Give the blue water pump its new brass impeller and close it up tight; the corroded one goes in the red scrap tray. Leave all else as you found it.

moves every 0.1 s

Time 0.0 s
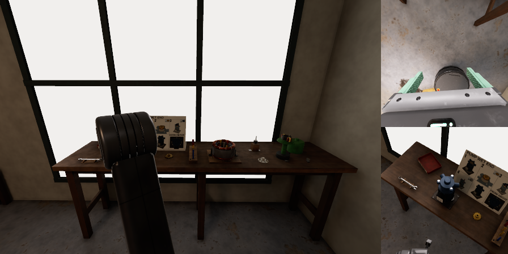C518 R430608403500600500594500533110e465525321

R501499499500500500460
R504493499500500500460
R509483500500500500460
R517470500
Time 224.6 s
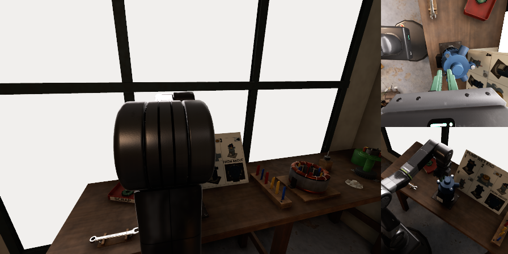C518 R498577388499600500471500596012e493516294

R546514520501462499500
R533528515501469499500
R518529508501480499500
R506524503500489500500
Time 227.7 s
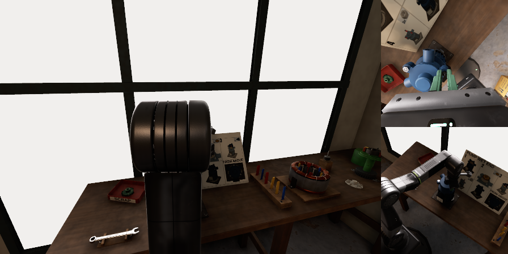C518 R510592393500600500574500433012e495518303

R500499499500560501500
R500499499500560500500
R500499499500559500500
R499498499500559500500
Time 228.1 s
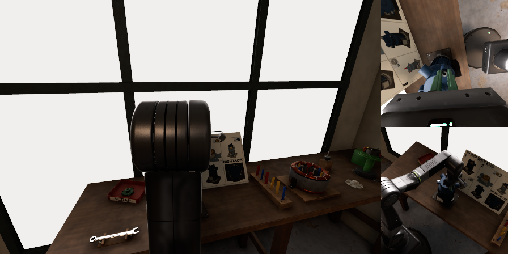C518 R510592393500600500494500400012e495518303

R499498499500559500500
R499498499501559500500
R499498499501556500500
R499498499500535500500
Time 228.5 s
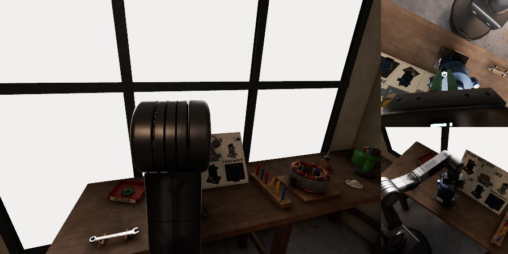C518 R510592393500600500420500440012e495518303

R500498499500512500500
hold
hold
R499498499500500500510
R499498499500500500509
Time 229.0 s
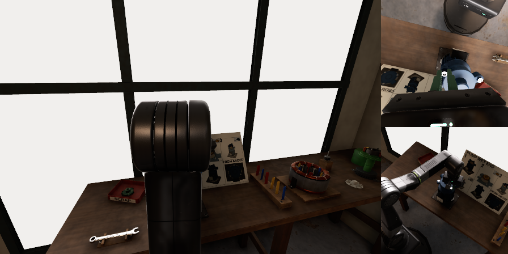C518 R510592393500600500414500449012e495518303

hold
hold
hold
hold
R500500499500487500500
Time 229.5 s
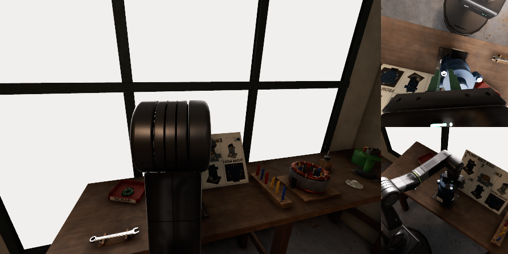C518 R510591393500600500414500449021e495518303

R500500499500464500500
R500499500500448500500
R500499500500443500500
R500500499500442500500
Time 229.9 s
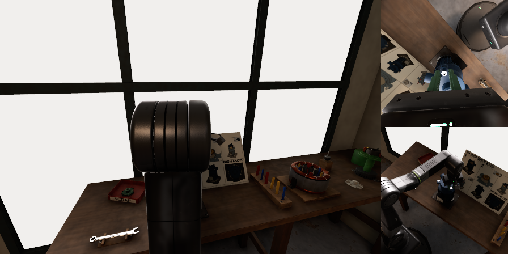C518 R510591393500600500465500406021e495518303

R500500499500441500500
R500500499500442500500
R500500499500442500500
R500500499500442500500
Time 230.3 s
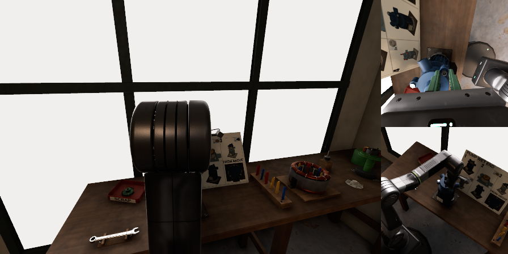C518 R510592393500600500549500413021e495518303

R500500499500442500500
R500500500500442500500
R500499500500442500500
R500499499500442500500
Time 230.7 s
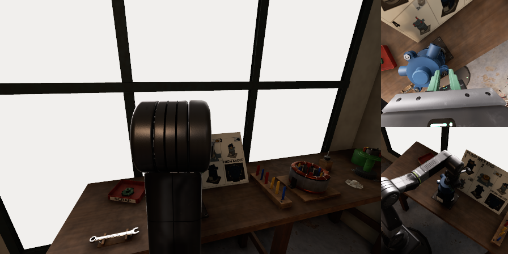C518 R510592393500600500598500481021e495518303

R500500499500442499500
R500500499500442499500
R500500499500441500500
R500500499500441500500
